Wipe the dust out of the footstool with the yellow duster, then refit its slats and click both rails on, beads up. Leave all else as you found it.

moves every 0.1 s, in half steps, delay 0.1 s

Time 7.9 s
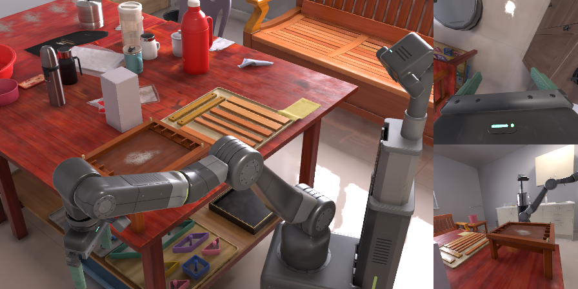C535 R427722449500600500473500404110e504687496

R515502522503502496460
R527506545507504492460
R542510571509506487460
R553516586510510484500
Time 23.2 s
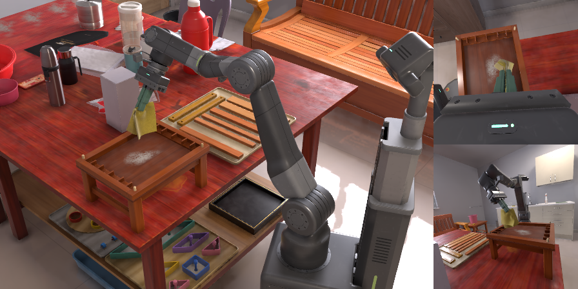C535 R423730621460581458427500568003e513674580

R424502436499490503500
R441504450
R460502466500500500500
R481500482500500500500
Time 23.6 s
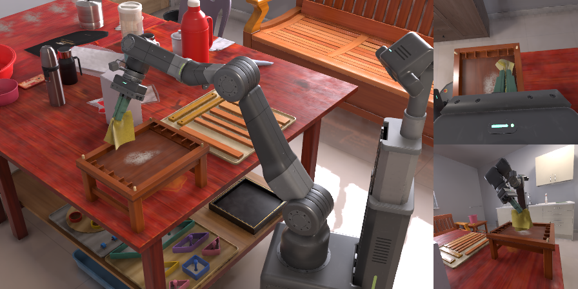C535 R410731610462581456424500565003e505677577

hold
hold
R502498499
hold
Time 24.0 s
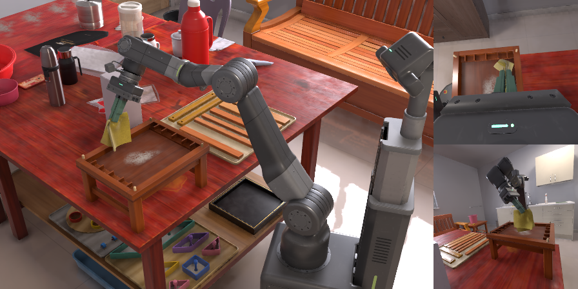C535 R409731610462581456424500565003e505677577

hold
R504498498
hold
R504498498
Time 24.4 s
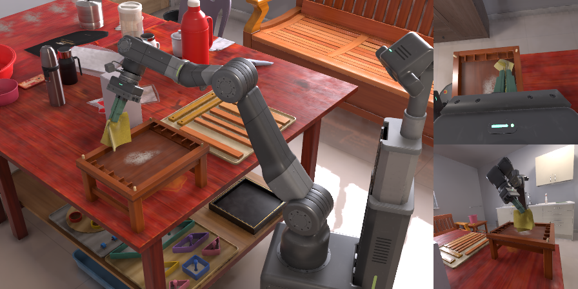C535 R409731610462581456424500565003e505677577

hold
hold
hold
R502520499
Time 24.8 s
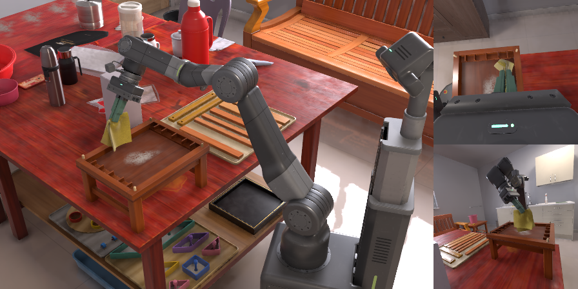C535 R409731610462581456424500565003e505677577

R502548499
R502576499
R502592499
R501592497
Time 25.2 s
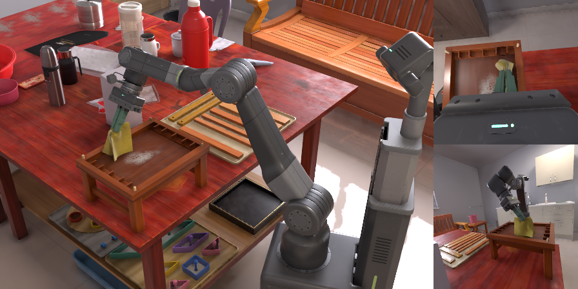C535 R409746610462581455424500565003e503679578

R501582497
R503564496
R506550495
R522528481
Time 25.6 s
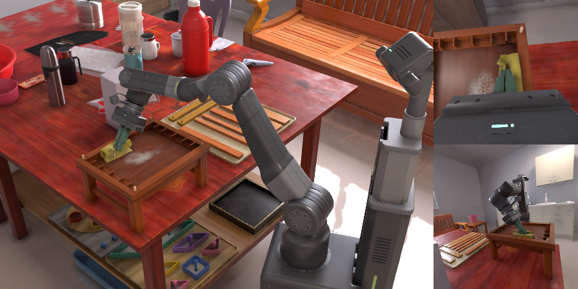C535 R410761609462581455424500565003e501681580

R541510465
R558510449
R567510440
R572510436
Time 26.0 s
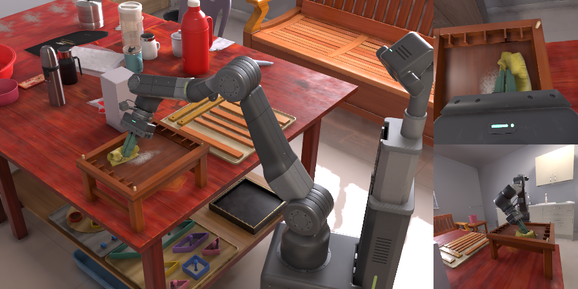C535 R420761601460580456424498566003e510673573

R573510439
R572510455
R566510480
R551510516
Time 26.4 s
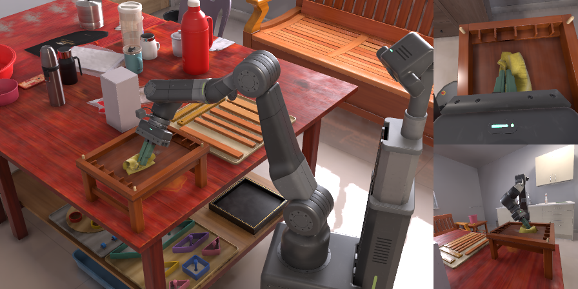C535 R434761592460580456424498565003e521667567

R530510546
R490512560
R456510562
R435510563
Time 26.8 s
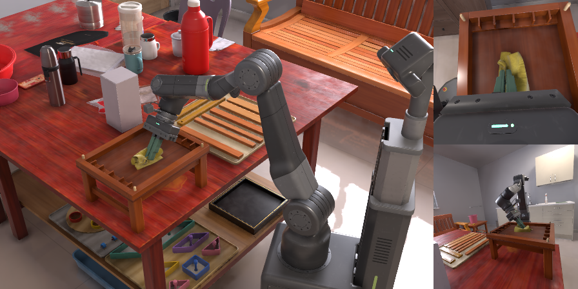C535 R434761603461581455424500565003e517670573

R429510562
R433510560
R446510558
R481512559
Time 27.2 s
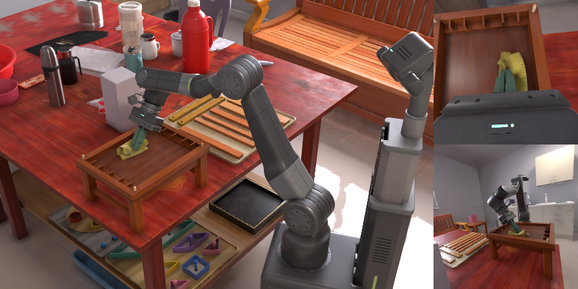C535 R420761616462581455424500565003e506679582

R517510556
R547510529
R563512493
R572510460
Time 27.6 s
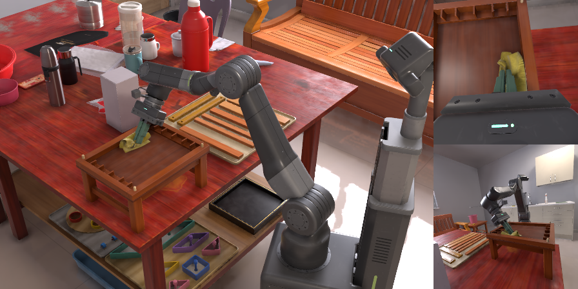C535 R427761622460580456424499565003e510678584

R575510443
R574512437
R571510438
R560510448
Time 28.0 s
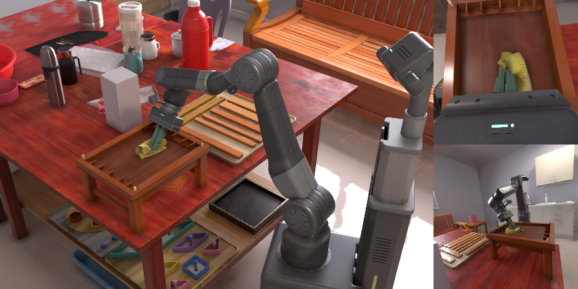C535 R442761611460581456424498566003e521669575

R545512459
R526512475
hold
hold
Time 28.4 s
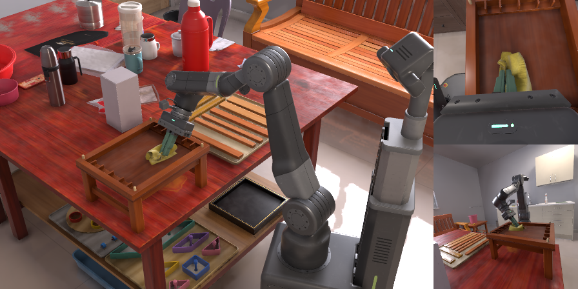C535 R448761606460581456424499565003e526666572

hold
R502490495
R502466495
R501442497
R503426501
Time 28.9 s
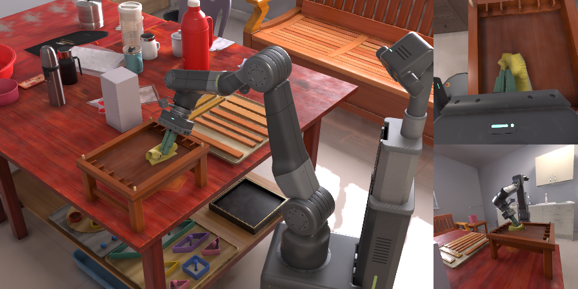C535 R448756605462581456424500565003e528665570

R507416506
R516412515500504500500
R535420532500510500500
R553432552500516500500
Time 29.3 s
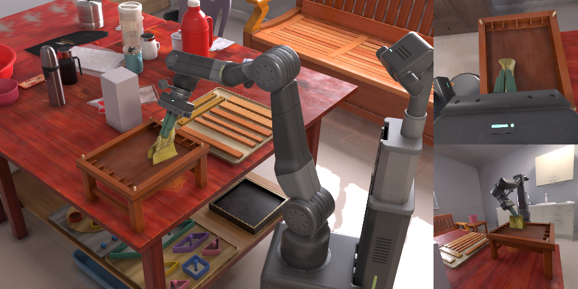C535 R450739608461581457426500567003e534663566

R564450567500522500500
R570468574500526500500
R571488577500526500500
R572500579500526500500
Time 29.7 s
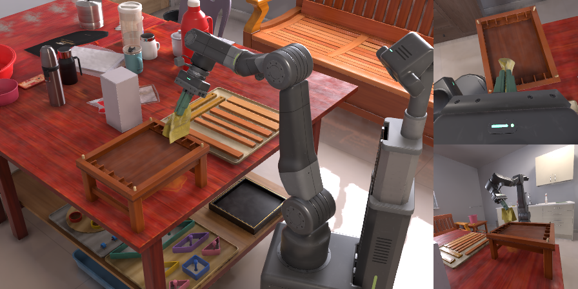C535 R464729623454581464438500579003e541662567

R573510581500526500500
R574516578502528499500
R574522578502528499500
R573524576502528499500
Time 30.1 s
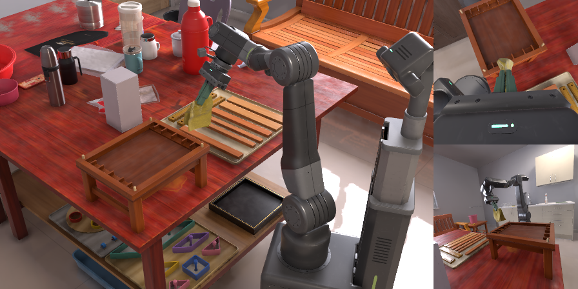C535 R480732640447581474455500589003e544662572

R571526577499526498500
R571526577500526500500
R572526579502528499500
R573526576502528499500
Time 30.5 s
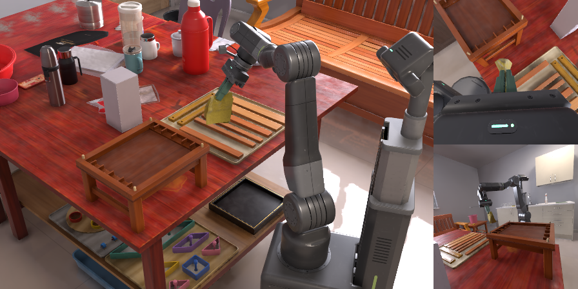C535 R493737656444581483471500596003e546663578

R573528576502528499500
R571528577500528500500
R571528577500528500500
R573528576500528500500
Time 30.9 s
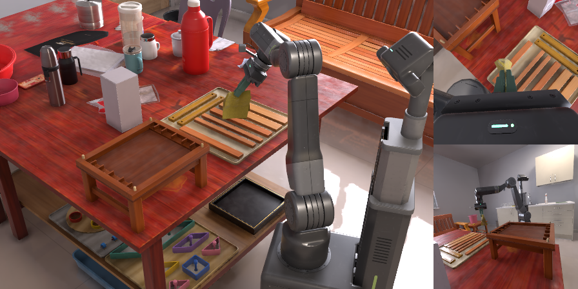C535 R511744675441581496494500600003e550667589

R574526578502528499500
R573528576501526497500
R573528576502526499500
R574528578500528500500
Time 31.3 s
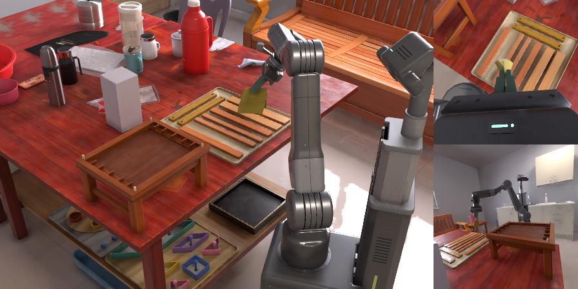C535 R527750692442581508514500599003e555673600

R574528578500528500500
R573528576502528499500
R573528576502528499500
R573530576502528499500
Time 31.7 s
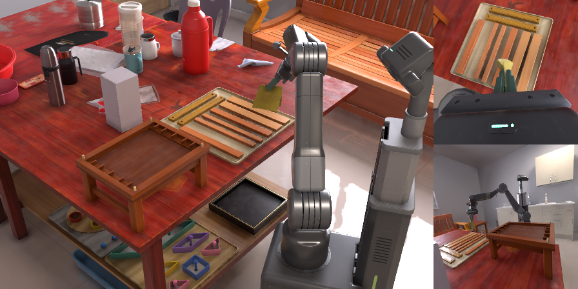C535 R543756709445581519534500594003e561680611

R573532576500528500500
R573534576500528500500
R572540574502528499500
R569546572502526499500
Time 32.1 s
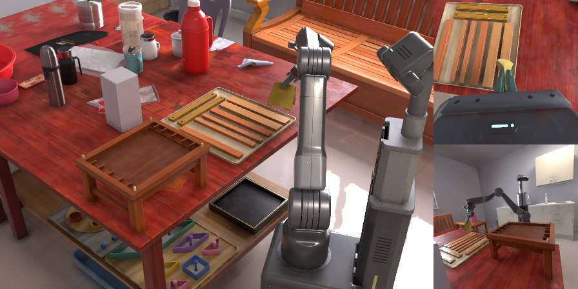C535 R559764726450581530552501585003e567691623

R564554567502524499500
R558564559502520499500
R545572545502512499500
R532576531500506500500
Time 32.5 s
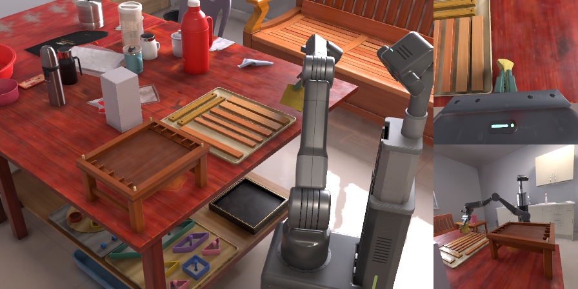C535 R573777740455581538565500576003e572704633

R514574516
R502566504
R499554498
R498544496
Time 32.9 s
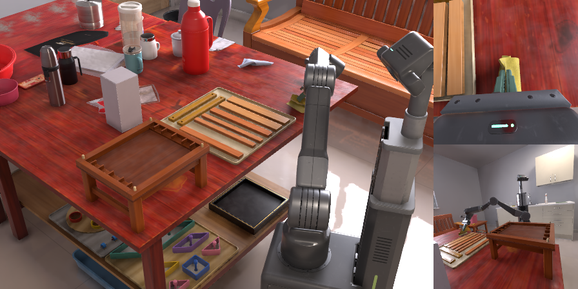C535 R576792743456581538566500575003e574712638

R499524498
R499506498
hold
hold
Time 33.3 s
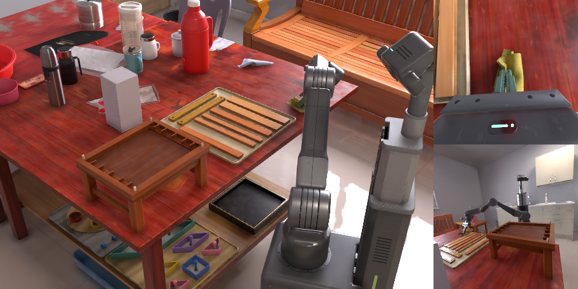C535 R576797743456581538566500575003e574713638

R499500498500500500539
hold
hold
hold
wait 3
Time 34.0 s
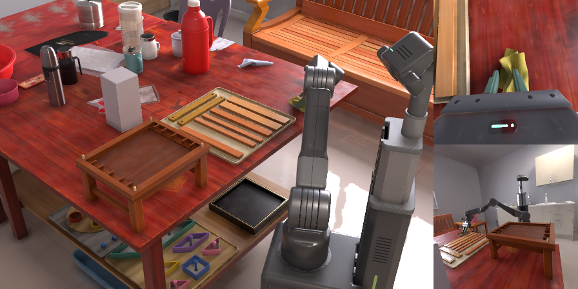C535 R576797743456581538566500575042e574713638

hold
R499494498
R499478498
R499458498
R497436499
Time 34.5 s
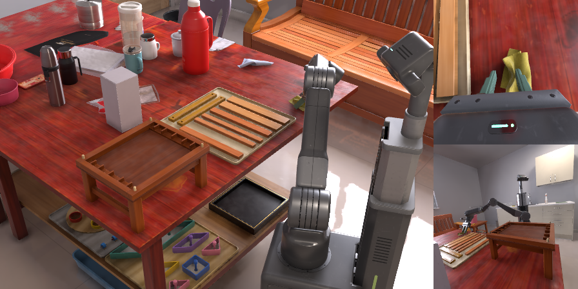C535 R576795743456581538566501575042e574712638

R491428495
R470434479
R447446463
R426464451
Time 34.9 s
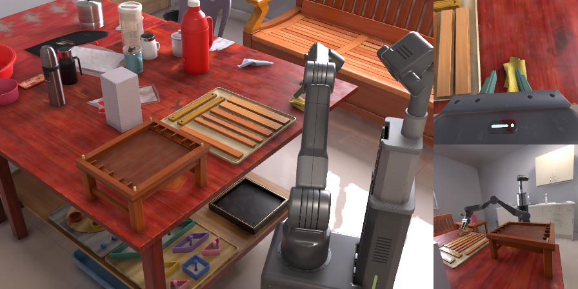C535 R572780740456581538566500575042e570701631

R417484444
R410496440
R410500440
R412504439500498500500
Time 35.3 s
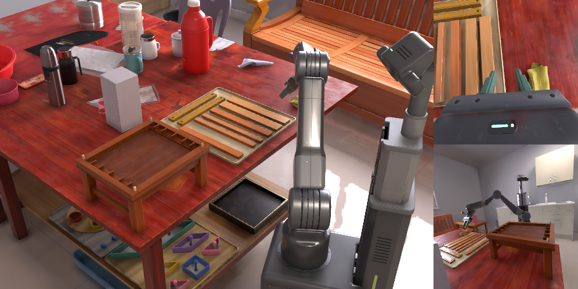C535 R554777729456581539566500575042e561689621

R412506439
R412506439
R410506440
R412506439
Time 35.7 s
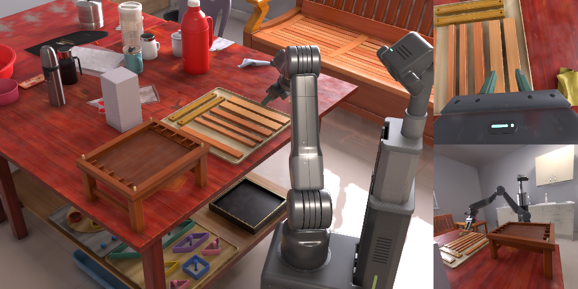C535 R535779716456581538566500576042e552681612

R412506439
R412506439499498498500
R412508439
R412508439
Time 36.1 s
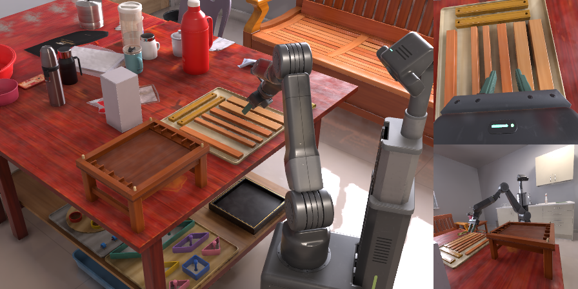C535 R516780703456582538565500576042e543676604

R413506441
R413506441
R413506441
R415508440
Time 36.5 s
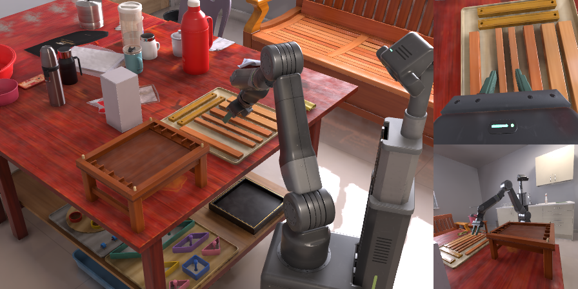C535 R497782691456582538565500576042e535674597

R421506444
R440504457
R458502471
R479500483
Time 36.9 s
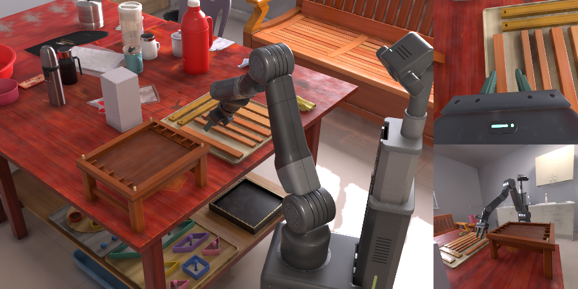C535 R481784680456582538565500576042e529673592

hold
hold
hold
R502512499500498500500
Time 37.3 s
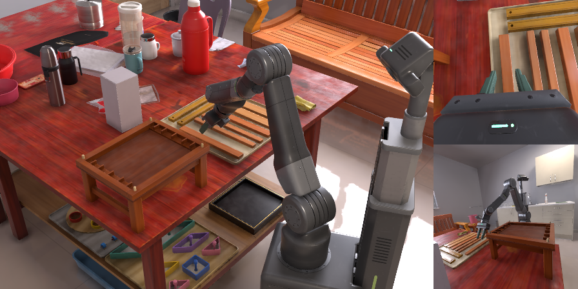C535 R480784679456582538565500576042e529673592

R503526501
R503538501
R503542501
R502536499
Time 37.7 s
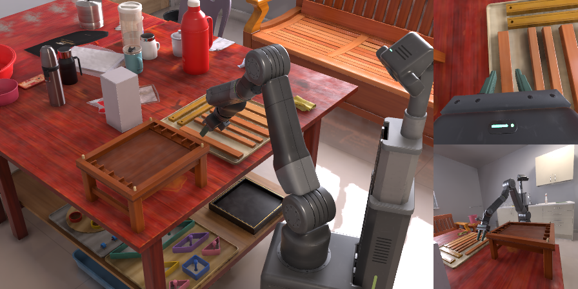C535 R480790680456582537564500577042e527676596

R502524499
R501512497
hold
hold
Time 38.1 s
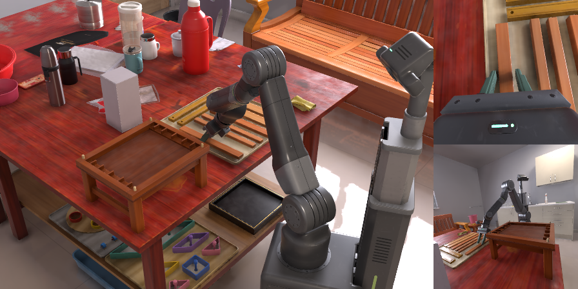C535 R480795680456582537564500577042e526678598

R502498499500498500478
hold
hold
hold
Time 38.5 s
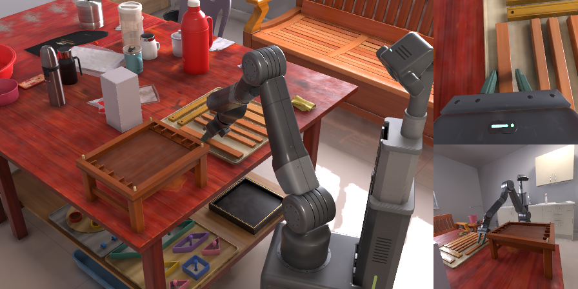C535 R480795680456582537564500577042e526678599

hold
hold
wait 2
R501476497
R498452496
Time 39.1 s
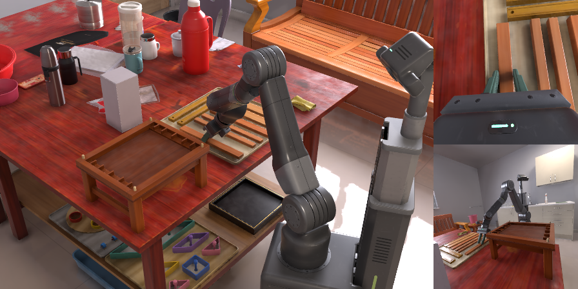C535 R480794680456582537564500577031e526677598

R488428492502490499500
R477416489504478498500
R466414485504470498500
R460422481504466498500
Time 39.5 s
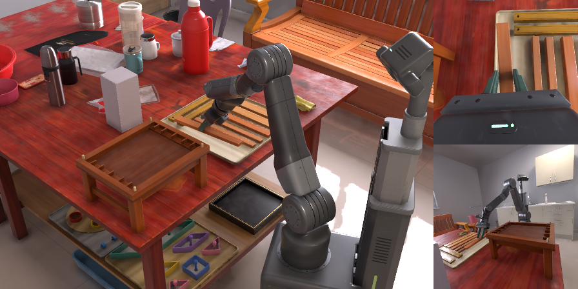C535 R476777678452582532553498585031e530672590

R456428476505464496500
R453430475505464496500
R452432474505464497500
R450434473504464500500
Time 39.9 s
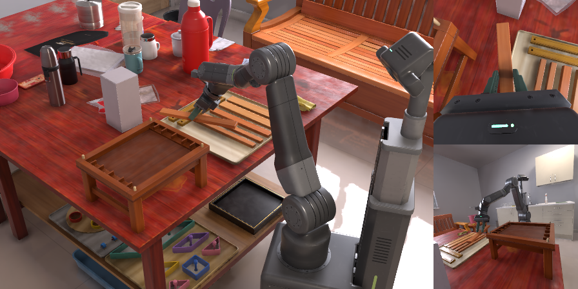C535 R466763673447582521528493596031e531670586

R450436468504464500500
R449440466505464497500
R447446458506464499500
R447452452506464499500
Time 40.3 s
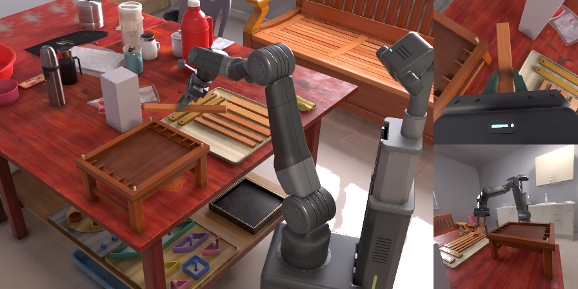C535 R454750666444582510501489599031e529669583

R449460442504464500500
R448468436504464500500
R448480431505464502500
R452488430507464501500
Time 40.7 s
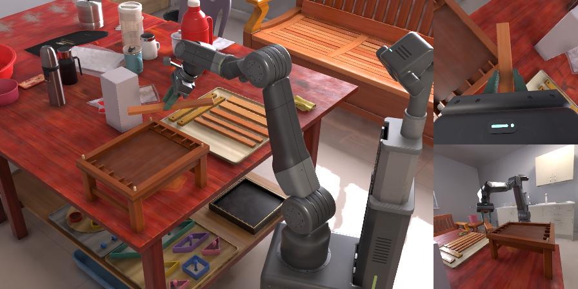C535 R443744653443582497474485596031e526669580

R453494427505466502500
R455496426505466502500
R455500426505464502500
R455504426505464502500
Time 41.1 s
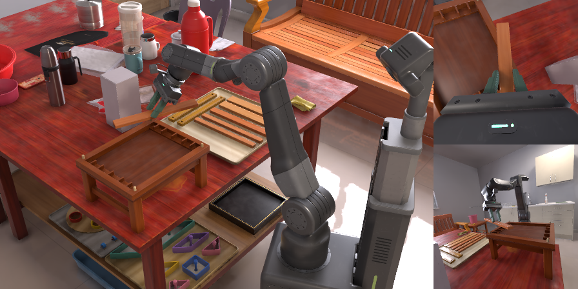C535 R434743640444582488453481587031e524669577

R455508426505464502500
R456512425504464503500
R456520425504468503500
R458526429504472503500
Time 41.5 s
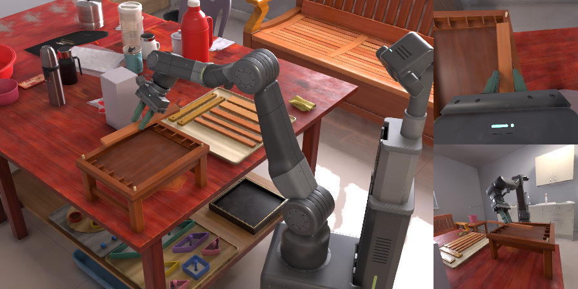C535 R422747622449582475431477568031e517670574

R467524443504482503500
R477520460
R490510478
hold
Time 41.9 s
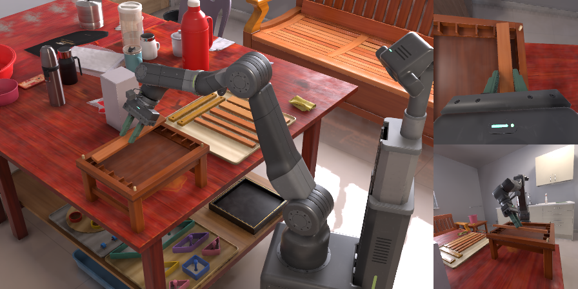C535 R417751613450582472426476562031e514671573

R502498499
hold
R502500499
R502510499
R502518499
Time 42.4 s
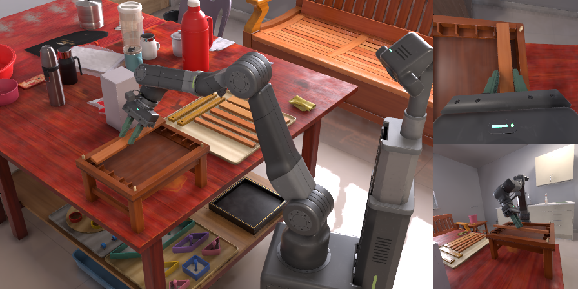C535 R417752613450582472426476562031e514671572

R498514496498500501500
R497504493
R497502495497500504500
R501506497494500505500
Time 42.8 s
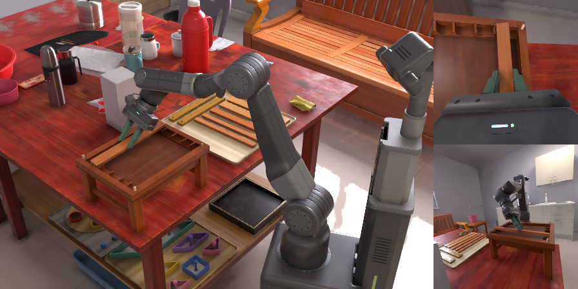C535 R416755612449581471426476563031e513672573

R505504497
R507500497497500499500
R505498497491500491500
R502502499484500481500
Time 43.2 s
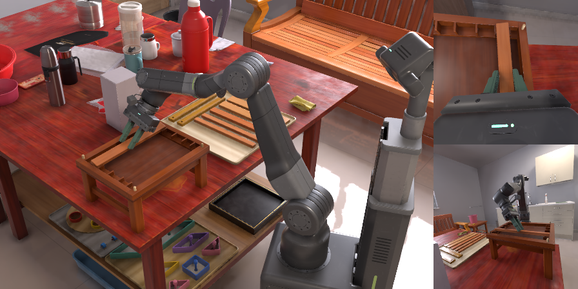C535 R416756612450580467426479564031e512673575

R500504500479500474500
R500504500480500476500
R500502500487500486500
R500502500496500495510
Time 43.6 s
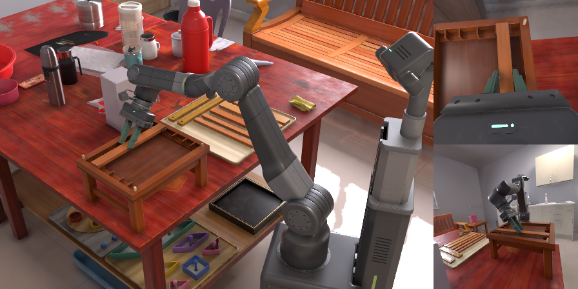C535 R416757613463582456424500565031e505678579

R500500500500500500508
hold
hold
hold
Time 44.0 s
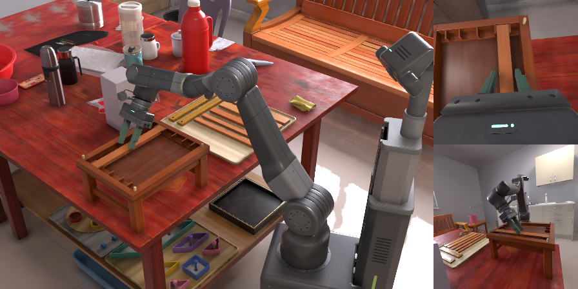C535 R416757613463582456424500565039e505679580

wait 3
R504478498
R507458506500502500492
R524450524500510500500
R540456543500520500500
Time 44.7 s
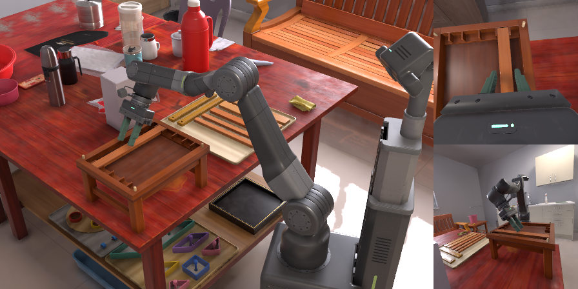C535 R417752614462582457425500566039e508677579

R553470557501530502500
R558488563500534500500
R559500565500536500500
R559504565500536500500
